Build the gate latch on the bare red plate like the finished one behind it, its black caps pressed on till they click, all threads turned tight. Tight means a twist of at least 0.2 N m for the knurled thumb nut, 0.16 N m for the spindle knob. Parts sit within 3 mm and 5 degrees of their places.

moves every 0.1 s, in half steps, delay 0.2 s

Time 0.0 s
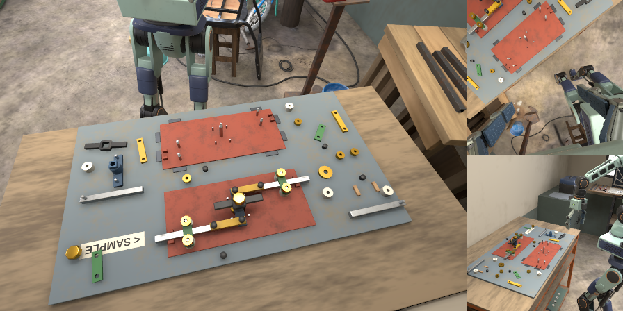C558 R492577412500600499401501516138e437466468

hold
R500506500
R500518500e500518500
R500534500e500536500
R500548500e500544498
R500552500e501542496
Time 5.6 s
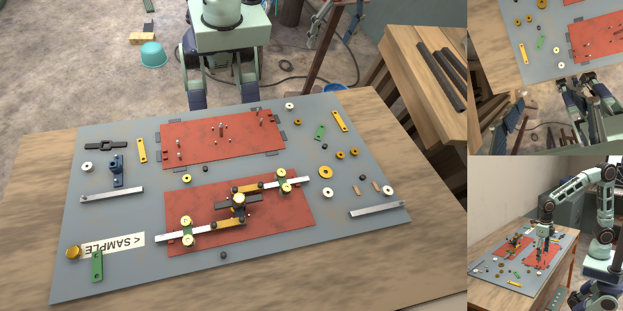C558 R570598399500600500403500476090e507488442

R503546384498500500479
R504546386
R504548388
R502550387
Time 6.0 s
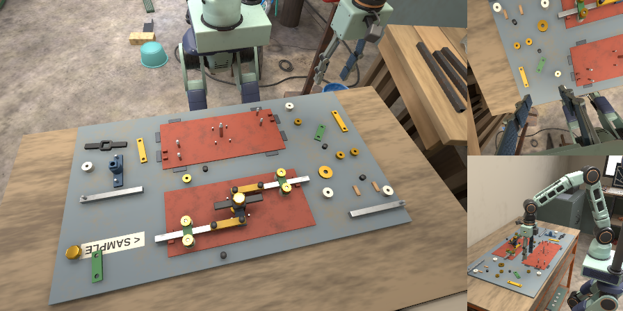C558 R571609371500600500403500476057e516496425

R502554387
R504556390
R505556394
R505558400
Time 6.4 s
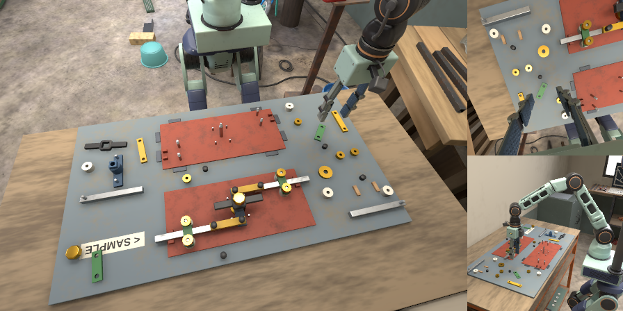C558 R571618350500600501403500476057e522509407

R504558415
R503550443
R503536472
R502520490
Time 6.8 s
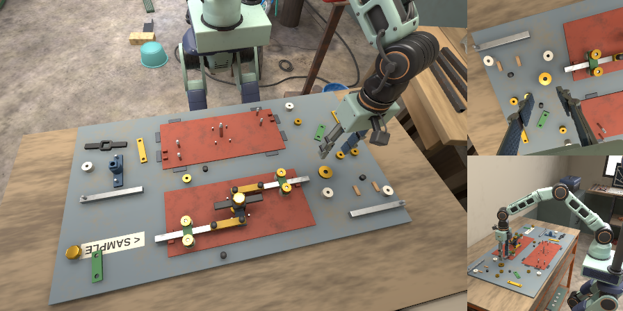C558 R571631330500600501403500476057e526524394

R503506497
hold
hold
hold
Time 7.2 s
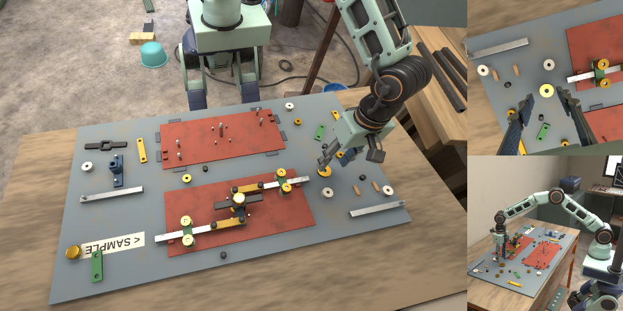C558 R571635327500600500403500476057e527526393

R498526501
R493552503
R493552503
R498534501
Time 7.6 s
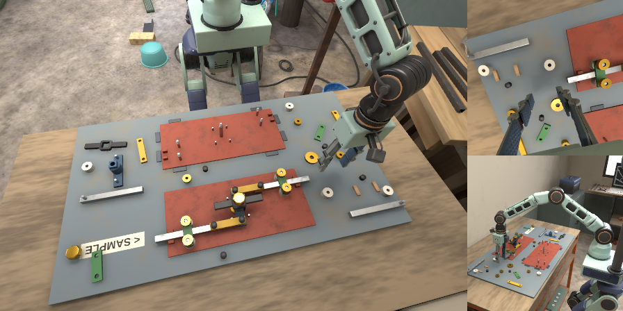C558 R571638328500600500403500476057e527528392

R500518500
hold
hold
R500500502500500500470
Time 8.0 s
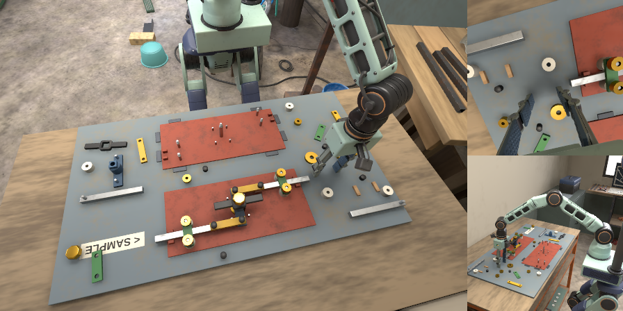C558 R570645328500600499403500476057e528530391

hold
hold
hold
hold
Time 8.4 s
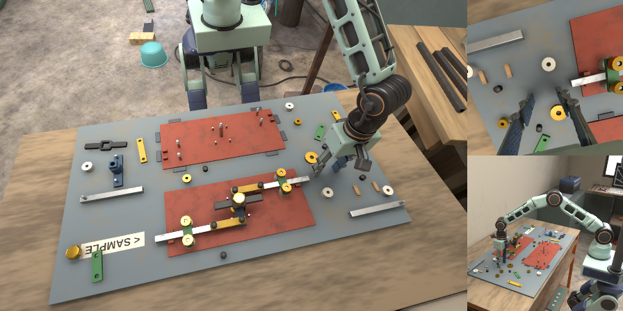C558 R570645328500600499403500476043e528530391

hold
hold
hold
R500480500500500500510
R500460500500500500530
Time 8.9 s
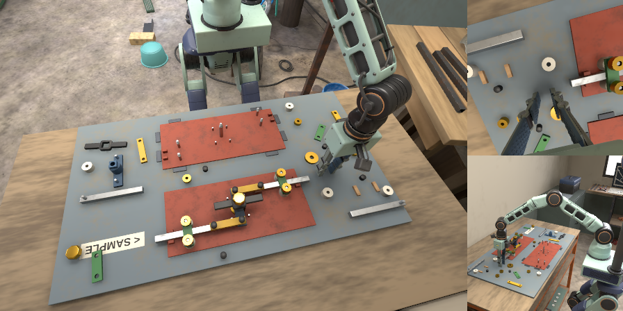C558 R570645328500600499403500476027e528530391

R500450500
R500458498
R500476498
hold
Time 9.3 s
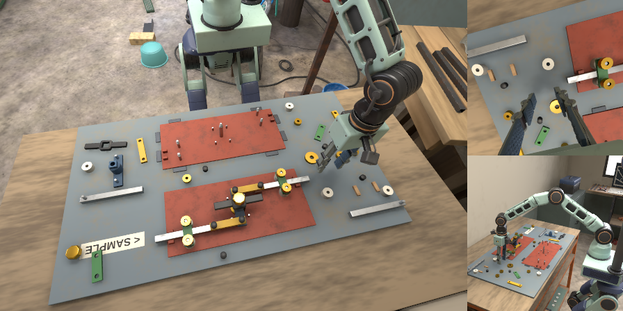C558 R570636328500600499403500476057e526526393

hold
hold
hold
R491492512
R482484524
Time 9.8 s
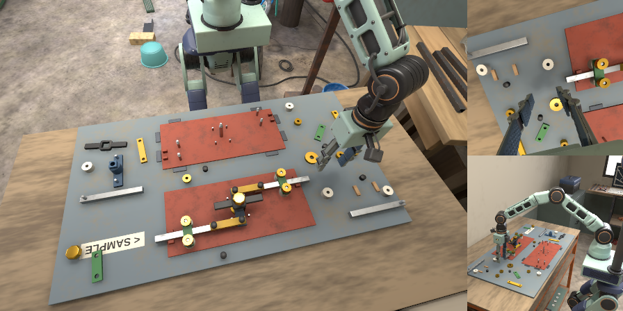C558 R570635328500600499403500476057e526525393

R471486543
R465498551
R469508542502500500500
R482512524
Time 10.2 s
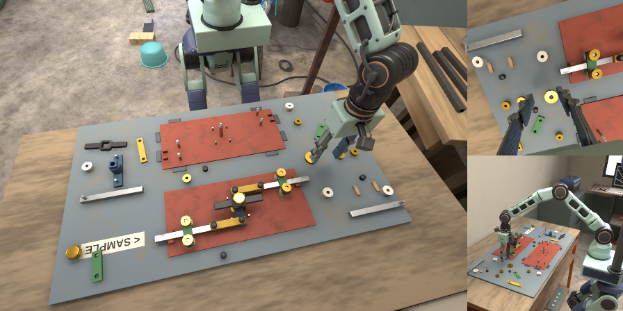C558 R565633336500600499403500476057e522517398

R493510511
hold
hold
hold
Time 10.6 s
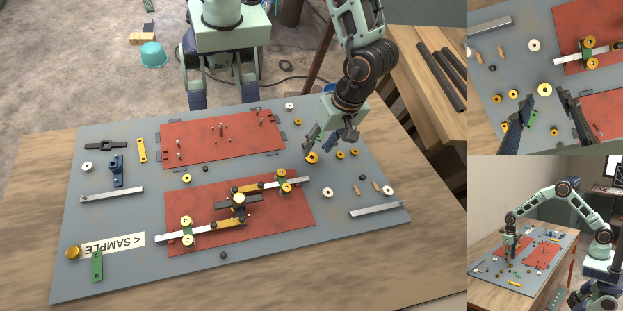C558 R562635339500600500403500476057e521515399

hold
R500526500
R500550500
R500552500
R500534500
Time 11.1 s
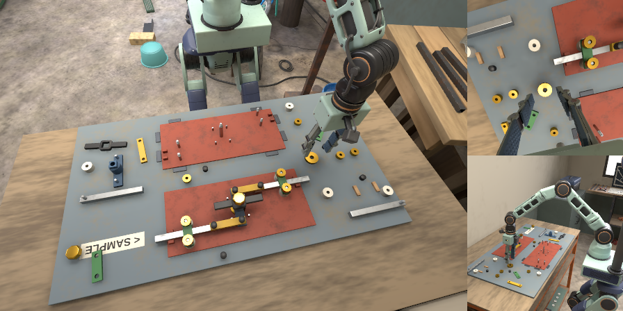C558 R562640339500600500403500476057e522518397

R500516500498502500500
R500506500
hold
hold
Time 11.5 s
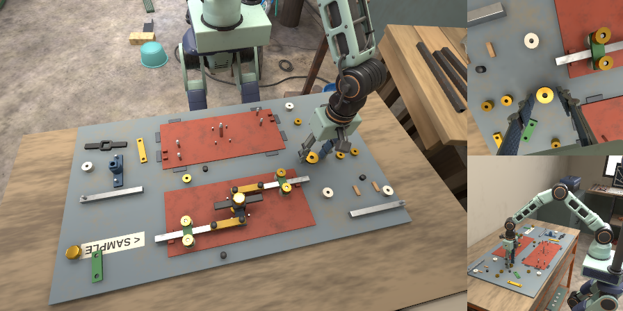C558 R563645339500600500403500477057e524520396

R500500498500500500470
hold
hold
hold
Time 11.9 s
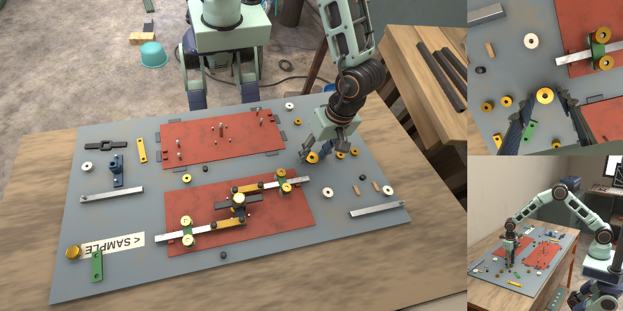C558 R563645339500600500403500477044e524520396

hold
hold
hold
hold
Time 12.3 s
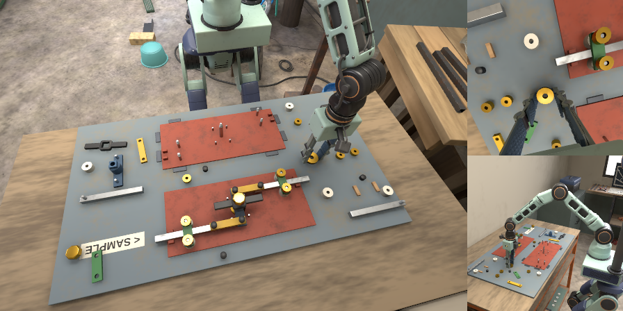C558 R563645339500600500403500477039e524520396

R489480504
R473458508
R441442517
R410444524
R388450529
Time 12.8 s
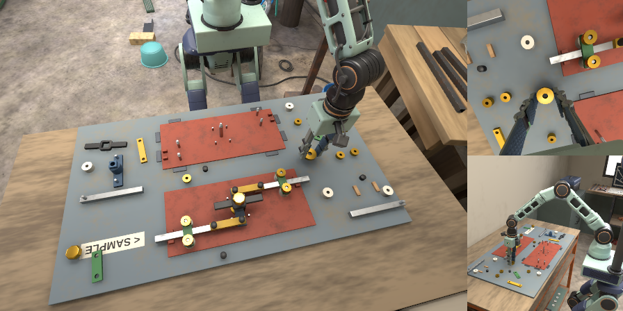C558 R556638341500600499403500477039e519513400

R382456531
R379462535
R377468534
R377474534
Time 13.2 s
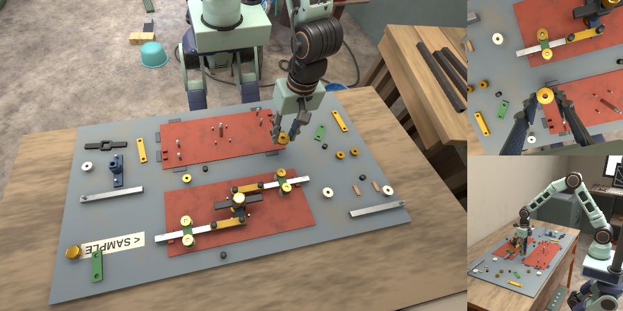C558 R531628348501600499403500477039e504501410

R375478534
R380486531
R391496528
R423510521
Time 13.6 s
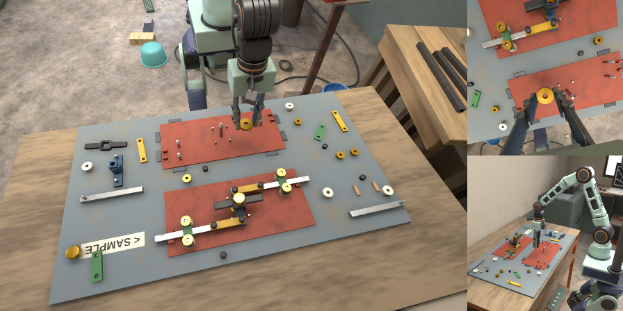C558 R504623355500600499403500477039e493494419

R458518513
R483514504
R494506501
hold
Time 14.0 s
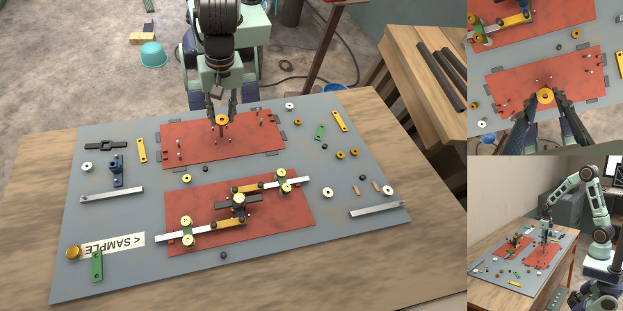C558 R493626358500600499403500477039e490494420

hold
hold
R500506500
R498512500
R498518500
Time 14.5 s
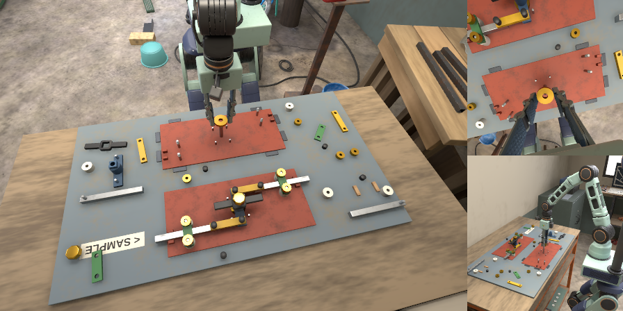C558 R493626358500600500403500477039e490494420

R500524500
R500528500
R500532500
R498544500
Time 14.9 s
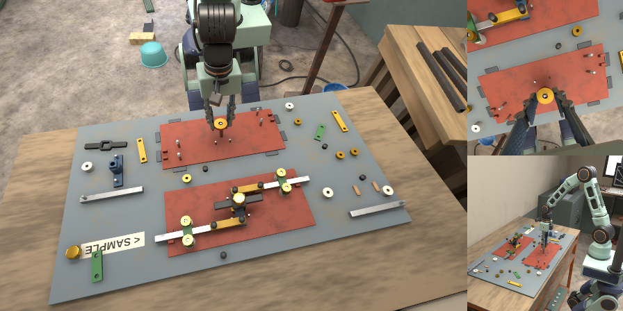C558 R493632358500600500403500477039e489496416

R500554500
R500548500
R500534500
R498516500
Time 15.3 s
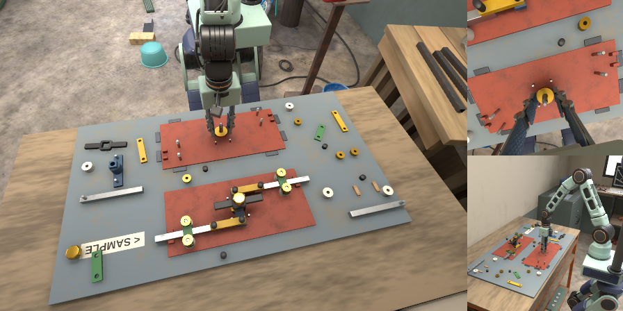C558 R493643358500600500403500477039e490500409

hold
hold
R500502500500500500510
R500502500500500500508
hold
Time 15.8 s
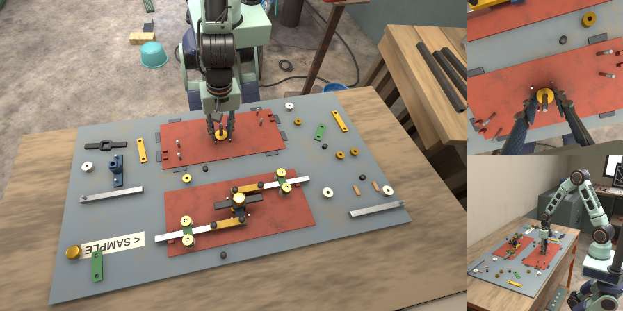C558 R493644358500600500403500477039e490501407

R500500500
hold
hold
R500476500
R500450500
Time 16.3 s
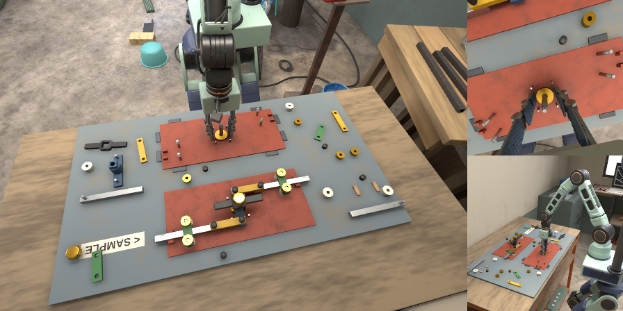C558 R493644358500600500403500477047e490501407

R500434500
R497430497
R474432488
R446438477500500500496
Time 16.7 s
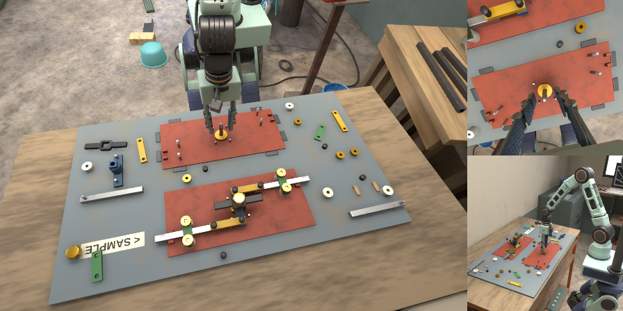C558 R492631358500600499403500477047e489496416

R412454463
R388468451500498500493
R379482447
R379488447
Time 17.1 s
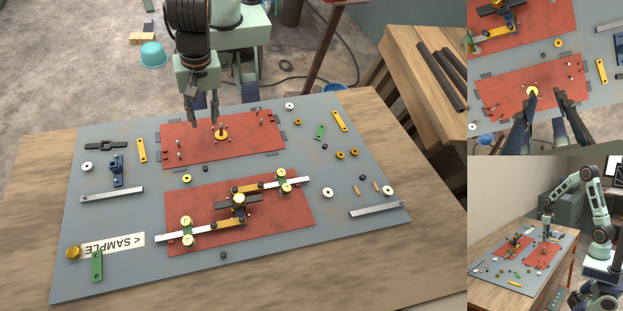C558 R475620350500600499403500476040e483495418

R377492448500498502500
R377496448e441538461
R375502446
R377508446500498502497
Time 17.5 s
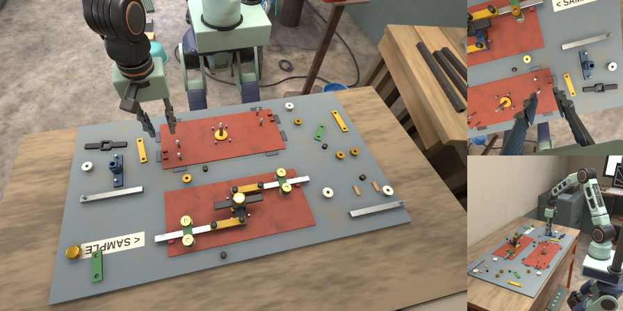C558 R448618339500600500403500475040e472502410

R386516450
R398524455
R431534469498500501500
R469538484
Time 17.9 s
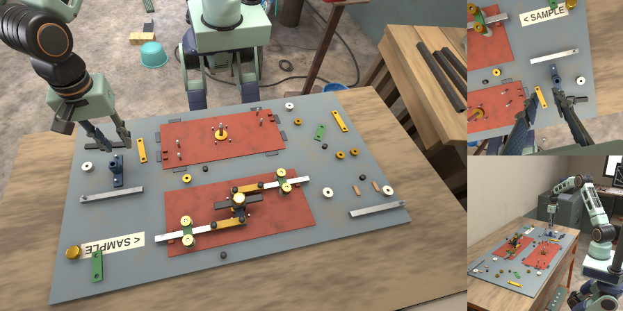C558 R423621328499600500403500474037e459515400

R493524494
hold
R502500500
hold
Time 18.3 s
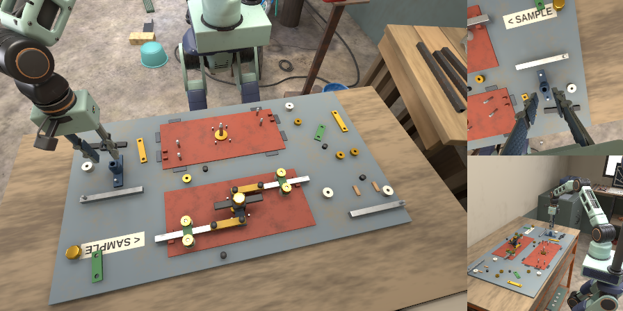C558 R418627326499600500403499474037e456520397

hold
hold
R502524499
R503548497
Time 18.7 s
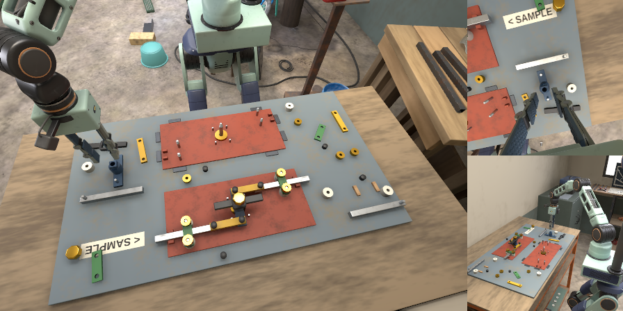C558 R419627326499600499403499474037e456519397

R502550499500500498500
R500534500
R500518500
hold
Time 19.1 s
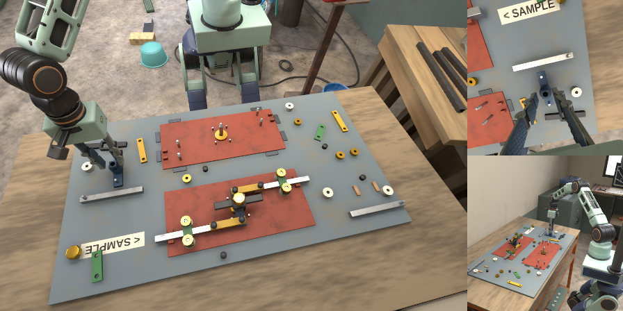C558 R419635326500600500403499474037e455523395

hold
R500498500500500500472
R500500500
hold
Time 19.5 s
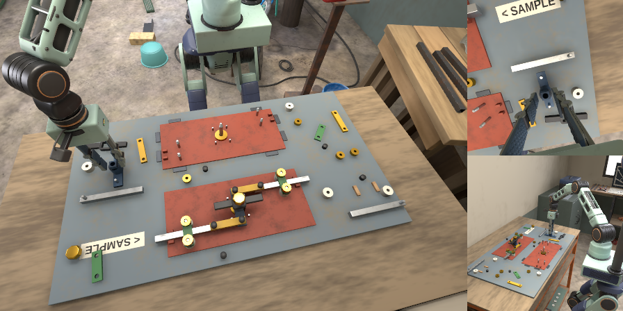C558 R419636326500600500403500474034e455524394

hold
hold
hold
hold
